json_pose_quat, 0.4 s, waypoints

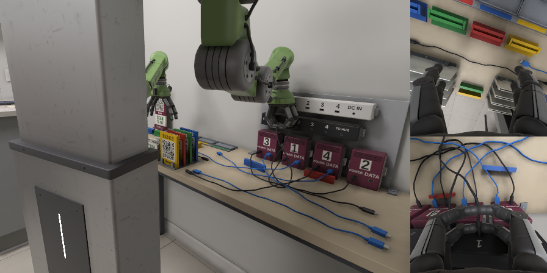R 551 -232 155, 1 -11 -99, 32 94 -10, 0, tips 18 -5 129, 18 5 129, -18 11 129, -18 -10 129. L 557 343 144, 2 1 -100, 1 -100 -1, 126, tips 18 74 147, 18 -74 147, -18 -74 147, -18 74 147. Base. Camera -403 -409 367, 85 45 -26, 47 -88 2
{"right": {"position": [0.551, -0.232, 0.155], "rotation": [0.012, 0.161, 0.986, -0.053], "gripper": 0.000, "thumb": [0.018, -0.005, 0.129], "index": [0.018, 0.005, 0.129], "middle": [-0.018, 0.011, 0.129], "ring": [-0.018, -0.010, 0.129]}, "left": {"position": [0.557, 0.343, 0.144], "rotation": [0.004, -1.000, -0.007, -0.012], "gripper": 0.126, "thumb": [0.018, 0.074, 0.147], "index": [0.018, -0.074, 0.147], "middle": [-0.018, -0.074, 0.147], "ring": [-0.018, 0.074, 0.147]}, "base": [0.000, 0.000, 0.000]}

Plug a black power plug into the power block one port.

{"right": {"position": [0.551, -0.233, 0.158], "rotation": [0.013, 0.161, 0.985, -0.055], "thumb": [0.018, -0.012, 0.130], "index": [0.018, 0.010, 0.129], "middle": [-0.018, 0.011, 0.128], "ring": [-0.018, -0.010, 0.128]}, "left": {"position": [0.560, 0.342, 0.143], "rotation": [0.005, -1.000, -0.006, -0.011]}, "base": [0.001, 0.000, 0.001]}
